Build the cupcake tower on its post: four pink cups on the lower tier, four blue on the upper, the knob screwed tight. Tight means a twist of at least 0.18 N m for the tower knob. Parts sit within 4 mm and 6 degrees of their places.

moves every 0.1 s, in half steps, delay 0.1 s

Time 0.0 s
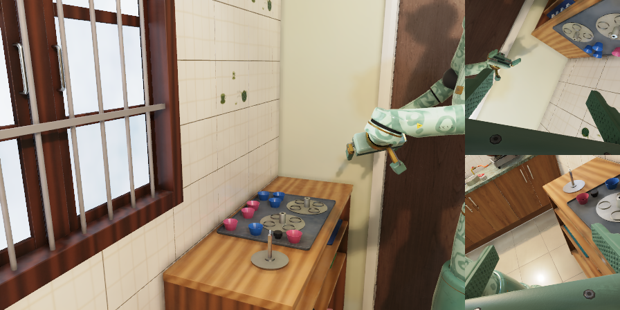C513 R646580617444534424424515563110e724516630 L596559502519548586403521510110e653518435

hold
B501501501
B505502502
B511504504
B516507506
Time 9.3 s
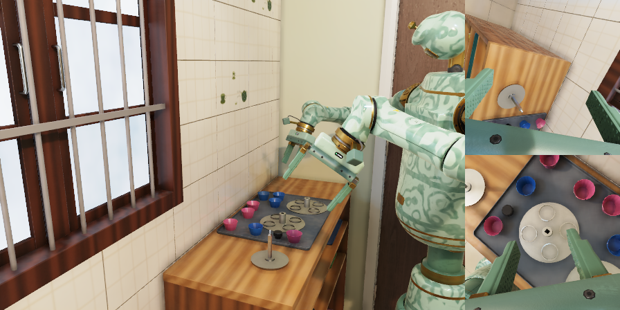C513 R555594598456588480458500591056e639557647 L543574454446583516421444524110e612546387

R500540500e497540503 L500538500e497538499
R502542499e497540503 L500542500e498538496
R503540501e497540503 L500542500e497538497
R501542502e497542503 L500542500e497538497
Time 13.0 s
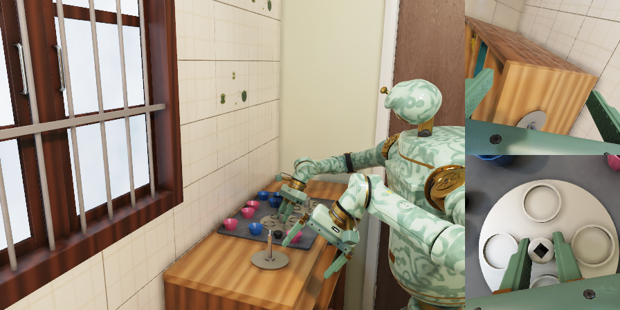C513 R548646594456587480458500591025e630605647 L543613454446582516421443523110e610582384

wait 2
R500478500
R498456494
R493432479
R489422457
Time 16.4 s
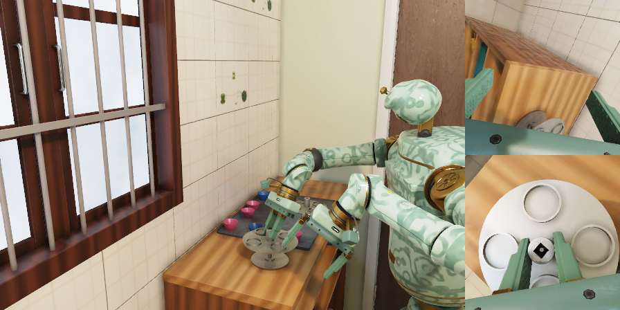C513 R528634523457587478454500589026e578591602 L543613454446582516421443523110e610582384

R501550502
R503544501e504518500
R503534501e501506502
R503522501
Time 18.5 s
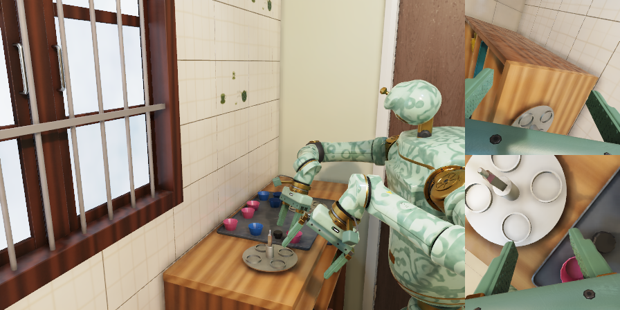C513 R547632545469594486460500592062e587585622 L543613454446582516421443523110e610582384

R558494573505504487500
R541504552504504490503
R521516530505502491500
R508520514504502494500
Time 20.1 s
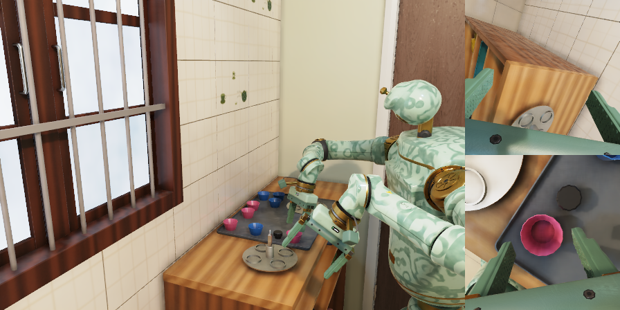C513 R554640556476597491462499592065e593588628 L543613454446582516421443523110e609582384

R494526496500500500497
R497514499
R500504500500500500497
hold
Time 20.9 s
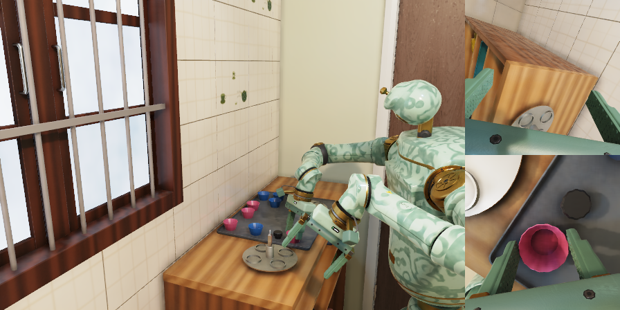C513 R553645555476597491462500592054e592590628 L543613454446582516421443523110e609582384

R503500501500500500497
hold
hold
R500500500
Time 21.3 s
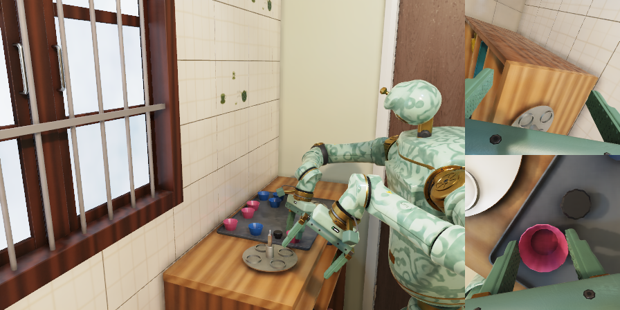C513 R553645555476597490462500592053e593590628 L543613454446582516421443523110e610582384

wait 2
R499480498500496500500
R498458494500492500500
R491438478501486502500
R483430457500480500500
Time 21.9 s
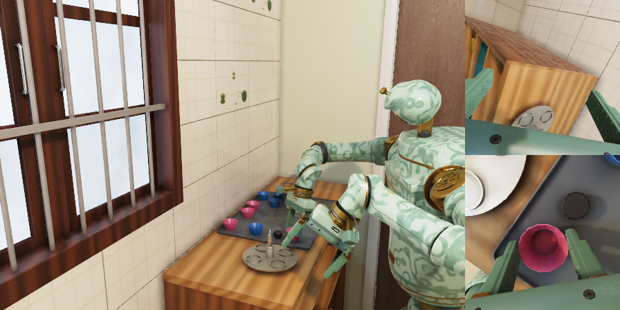C513 R552637553476596489457500590054e591586627 L543613454446582516421443523110e609582384

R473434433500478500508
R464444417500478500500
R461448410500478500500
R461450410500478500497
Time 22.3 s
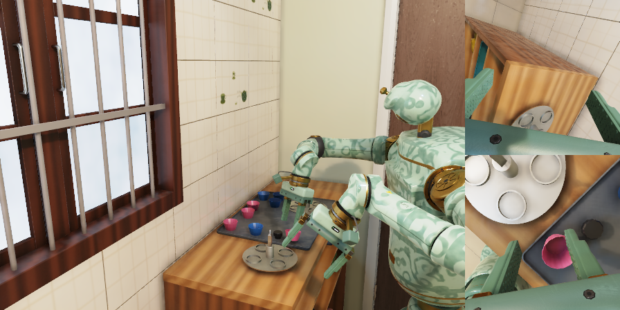C513 R546626540479597486444500583052e581578613 L543613454446582516421443523110e609582384

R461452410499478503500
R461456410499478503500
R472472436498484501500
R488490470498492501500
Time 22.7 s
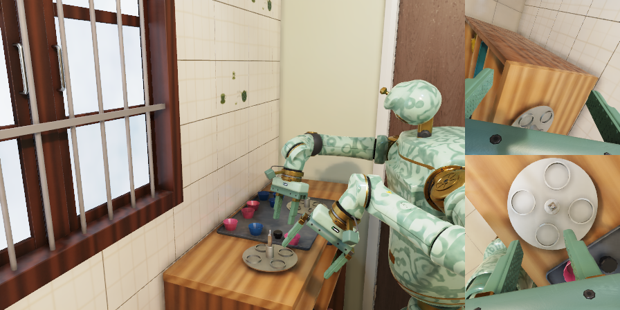C513 R538616520482597483431500573049e575572596 L543613454446582516421443523110e609582384

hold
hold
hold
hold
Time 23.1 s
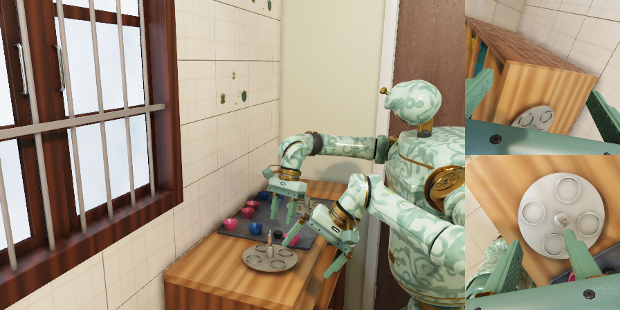C513 R537616519481597482430500572049e575572595 L543613454446582516421443523110e609582384

R507502512500506500503
R515508526500514500506
R525518546500522500500
R533528560500530500505
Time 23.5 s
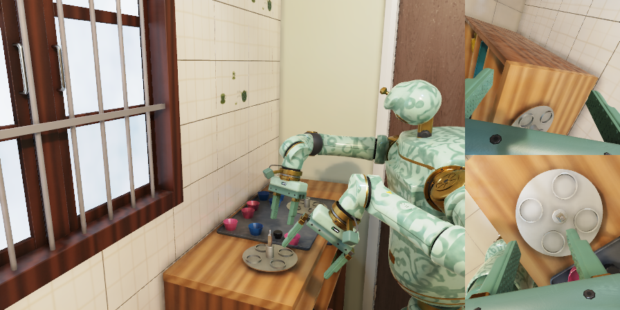C513 R539617523480597483435500576055e577573600 L543613454446582516421443523110e610582384

R538534571500534500500
R540536577500536500505
R543536578502536499500
R541536574502536499504
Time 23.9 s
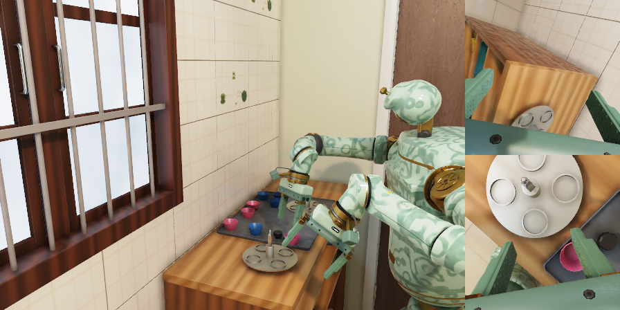C513 R547625538476596488456500590065e582578615 L543613454446582516421443523110e610582384

R535534565502534499500
R526532554500530500500
R514530533500522500500
R504526516502514499500
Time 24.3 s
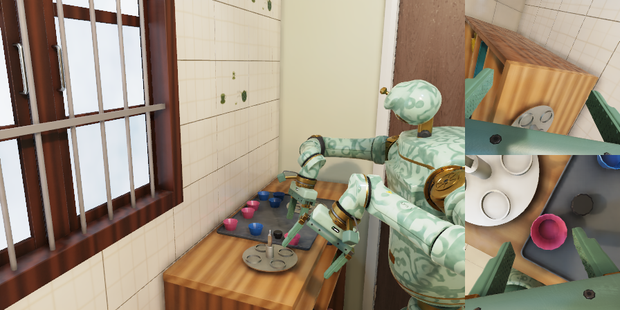C513 R553632551474596494478500598069e588582623 L543613454446582516421443523110e610582384

R501516502
R500504500500502500500
hold
hold
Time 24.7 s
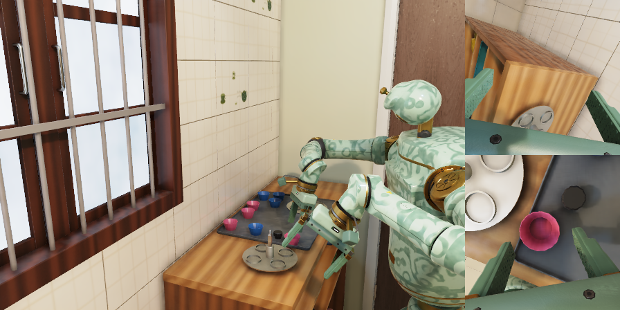C513 R553635552474596496483500599069e588583623 L543613454446582516421443523110e609582384

hold
hold
R496512495
R493524492501500497497
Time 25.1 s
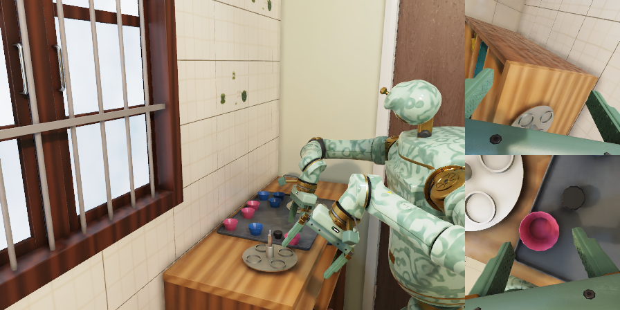C513 R553636551474596496483500599069e588584623 L543613454446582516421443523110e609582384

R491534493
R491536493500500500500
R492534497499500503497
R495524498
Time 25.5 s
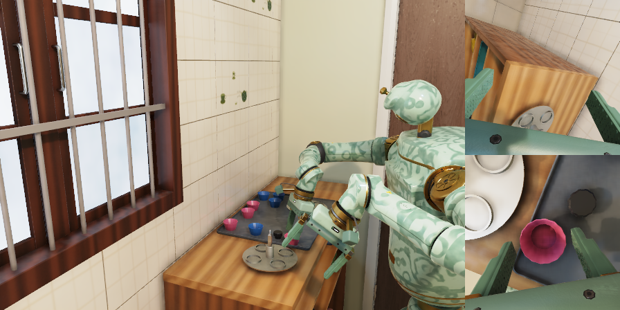C513 R551643550475597496483500599063e587588621 L543613454446582516421443523110e609582384

R497514499500500500497
hold
hold
R500498500500500500497
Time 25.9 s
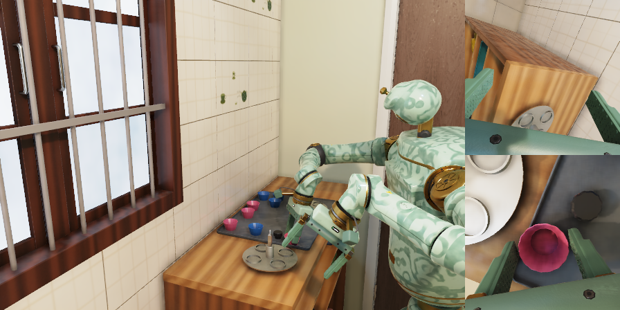C513 R550645550475597496483500599060e587589621 L543613454446582516421443523110e609582384

hold
R500498500500500500497
hold
R503498501500500500497
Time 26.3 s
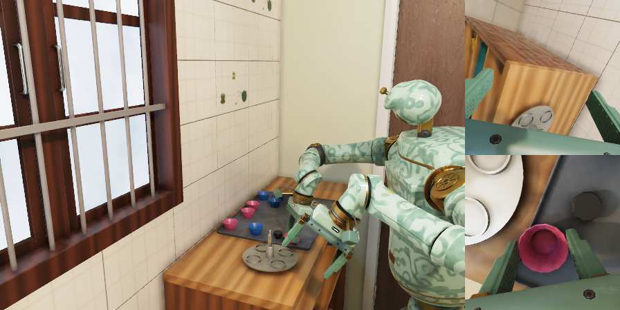C513 R550645550475597496483500599054e587589620 L543613454446582516421443523110e609582384

hold
hold
R500500500
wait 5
R503498501
hold
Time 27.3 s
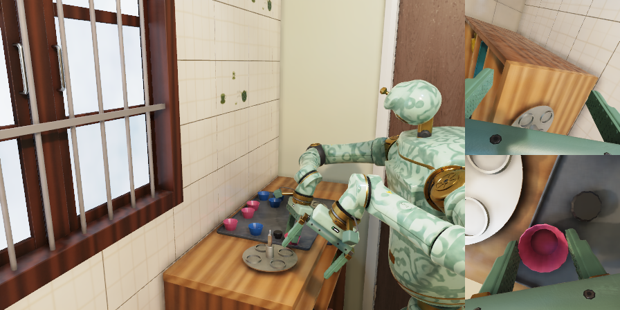C513 R550645550475597496483500599054e587589621 L543613454446582516421443523110e609582384

hold
hold
R499482498500496500500
R498462494500488500500
R494440481500480500500
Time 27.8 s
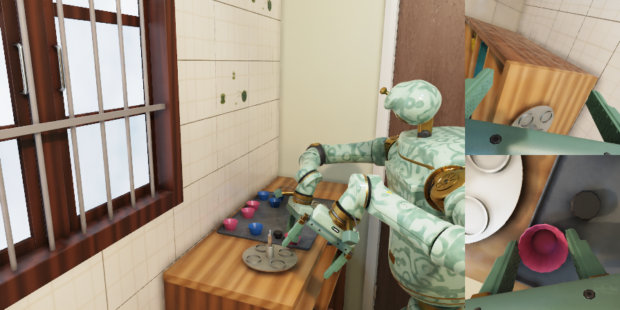C513 R550641550475597495479500598054e587587621 L543613454446582516421443523110e609582384

R485430463500474500500
R474432442500470500500
R468440427500470500500
R466446417498470501500
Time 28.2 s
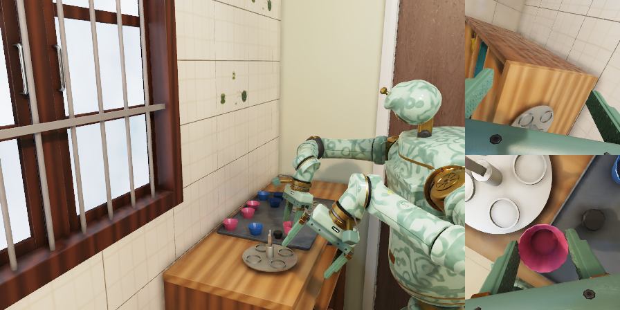C513 R546629541476597491462499593054e581578612 L543613454446582516421443523110e609582384

R463448416498470501500
R463450416498470501500
R464456418501470502500
R469478424499468503500
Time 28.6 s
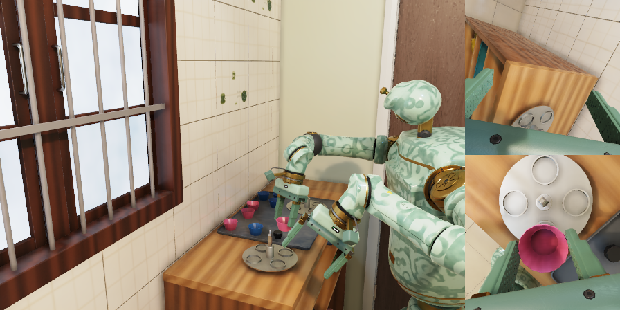C513 R539618523479597486443500582054e575571596 L543613454446582516421443523110e609582384

R473502435499466503500
R481538454498466501500
R488564470498466501500e495548476
R495580487498470501500e499558492
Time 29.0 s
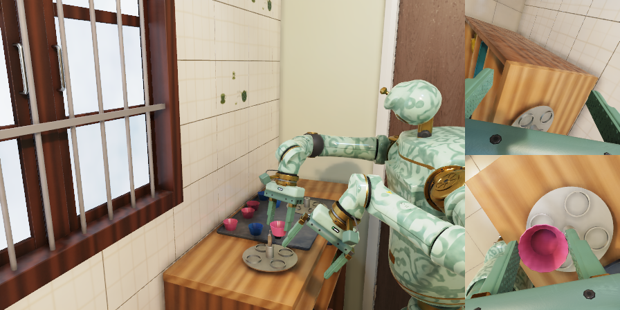C513 R534621510483597481425500566054e573576586 L543613454446582516421443523110e609582384

R498582496500474500500
R502564499500480500500
R503544501498488501500
R501520502
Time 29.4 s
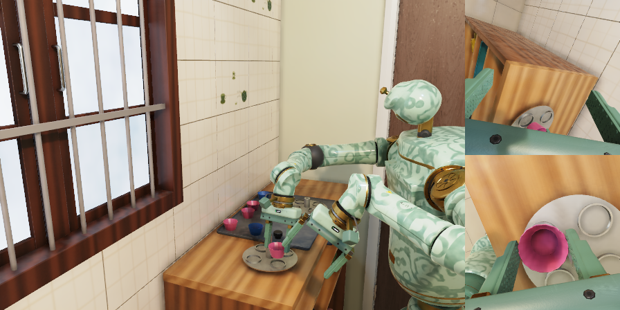C513 R533637509487597478414500551054e574584585 L543613454446582516421443523110e610582384

R501506502501498502500
hold
R502498499500500500500
R502500499
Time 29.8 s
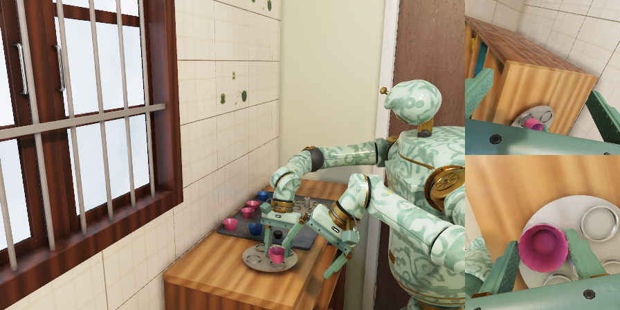C513 R533638509486597478413499550054e574585586 L543613454446582516421443523110e610582384

R504508498
R506514498
R504516498
R502514499
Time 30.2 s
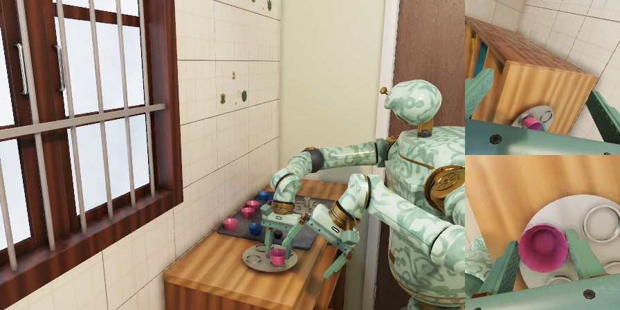C513 R534640509487597478414500550054e574586585 L543613454446582516421443523110e610582384

R502510499
hold
hold
R500498500500500500509
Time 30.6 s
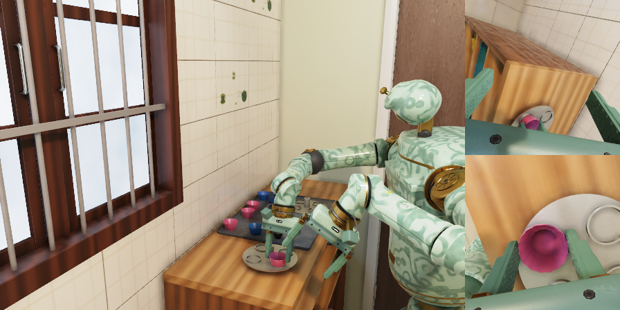C513 R534642509487597478414500550054e574587585 L543613454446582516421443523110e610582384

hold
hold
hold
R503496501
R501480502500506500500
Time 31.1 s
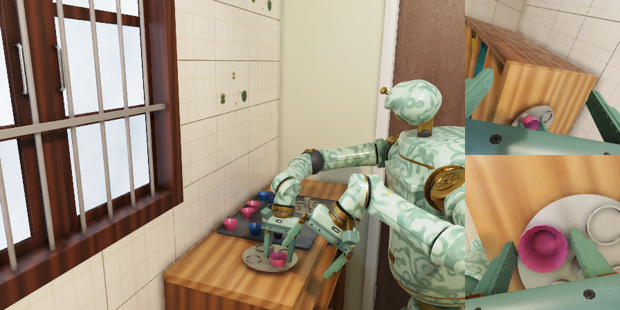C513 R534642509487597478414500550063e574587585 L543613454446582516421443523110e610582384

R502458504500514500500
R502432506501522502500
R501412508501528502500
R501404517498532501500
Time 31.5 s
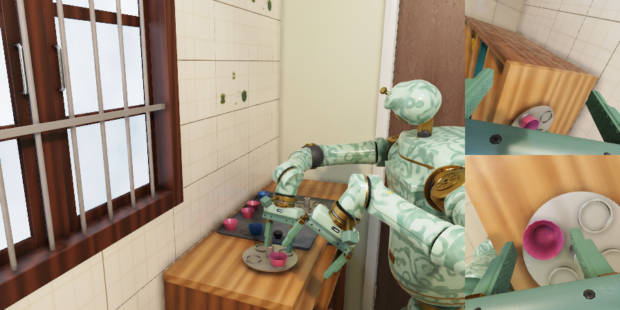C513 R534629510483596480422499562063e574579586 L543613454446582516421443523110e610582384

R501408528498534501500
R496430547501536502500
R492452566501538502500
R489482584500538500500e514496559
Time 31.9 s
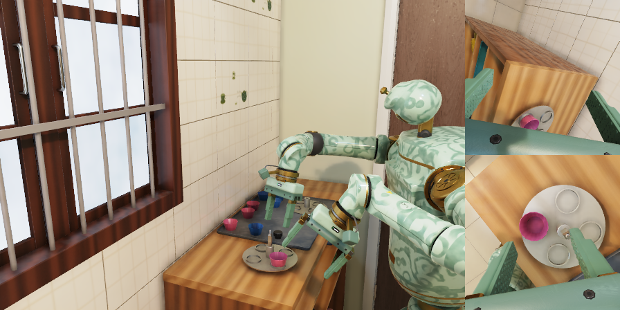C513 R533614519477596485441499581063e575570593 L543613454446582516421443523110e610582384

R486502599500536500503e518508570
R485516606500534500500e522514575
R484522608501534502500e526516574
R484524608501534502500
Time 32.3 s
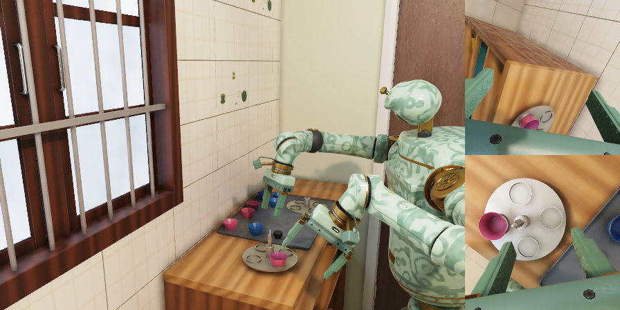C513 R530616541473596490464499593066e580572609 L543613454446582516421443523110e610582384

R486522607501534502500
R486522609500534500500
R485522610500534500503
R484522608501534502500
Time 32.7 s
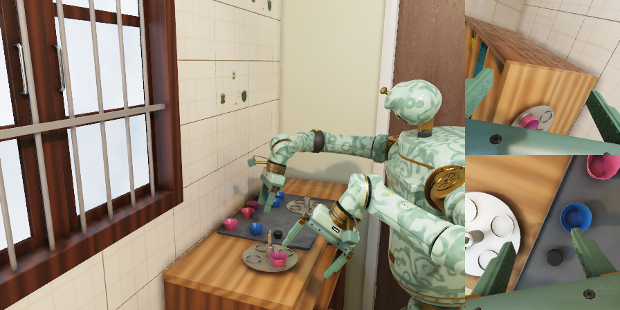C513 R526621564471596497488499599069e587575622 L543613454446582516421443523110e610582384

R486524607501534502500
R486524607500534500500
R486522607501534502500
R486522607501534502500
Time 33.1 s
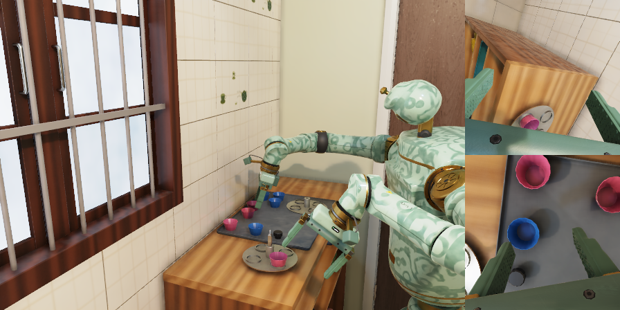C513 R523626587470595504513500599069e594578631 L543613454446582516421443523110e610582384

R488522607501534502500
R487520596501530502500
R488520583501526502500
R488522555500522500500
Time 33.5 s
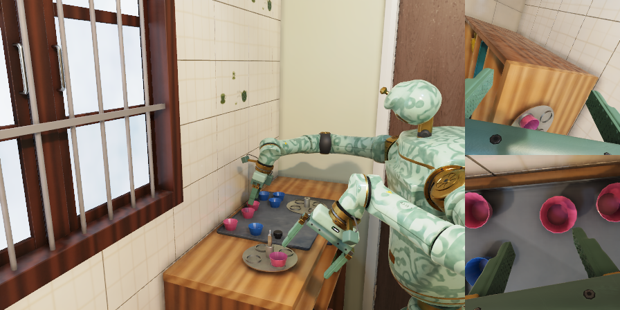C513 R520631609471595511536500593069e600581636 L543613454446582516421443523110e610582384

R491524530500516500500
R496518510
R499506503501502502500
hold
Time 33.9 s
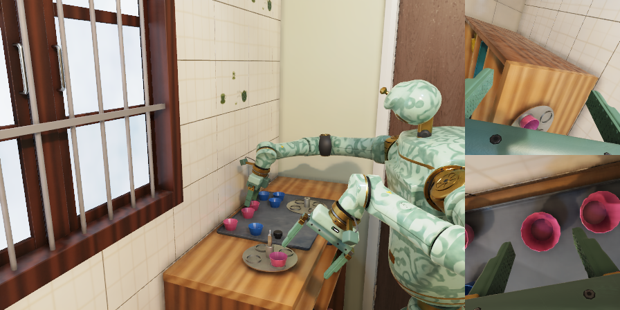C513 R519634611472595513541500591069e599582636 L543613454446582516421443523110e610582384

hold
R497512499
R493524499502500499497
R489536500
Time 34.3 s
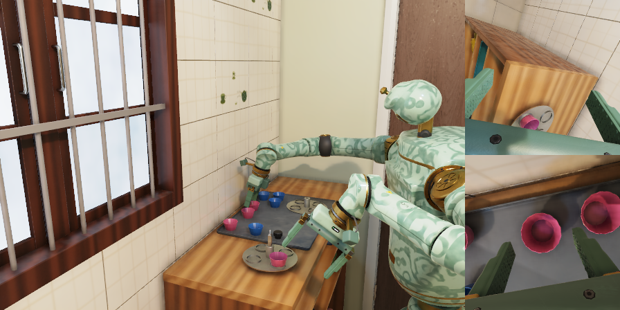C513 R518637611472595513541500591066e599584635 L543613454446582516421443523110e610582384

R488538503500500500497
R489534505
R493526503500500500497
R496512502
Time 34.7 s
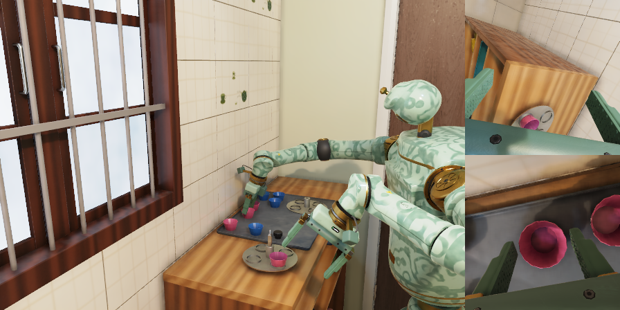C513 R516644612472595513541500591060e597587633 L543613454446582516421443523110e610582384

R500504500
hold
R502500499500500500497
hold
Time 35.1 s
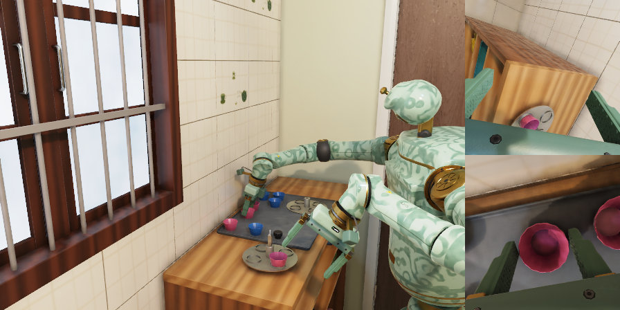C513 R516645612472595513541499591057e597588633 L543613454446582516421443523110e610582384

R501498502500500500497
hold
R500498500500500500497
R502498499
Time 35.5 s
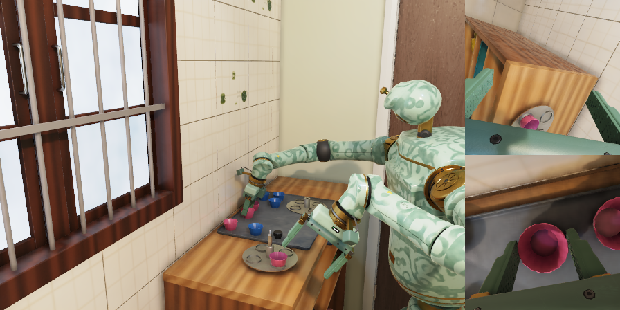C513 R516645612472595513541499591054e597588633 L543613454446582516421443523110e610582384

hold
hold
hold
R501480497500494500500
R501462491500488500500
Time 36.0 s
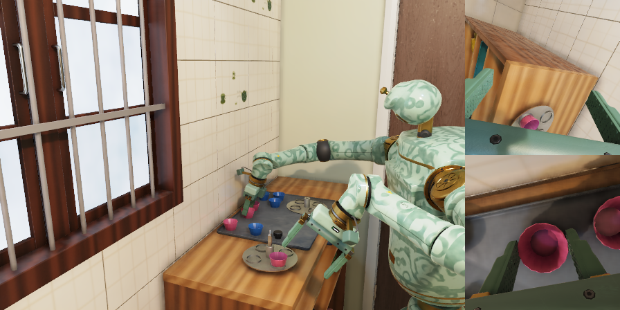C513 R516644612472595513540499592054e597587633 L543613454446582516421443523110e610582384

R500450474501482502500
R499450451500478500500
R499464425500476500500
R499482403500474500500
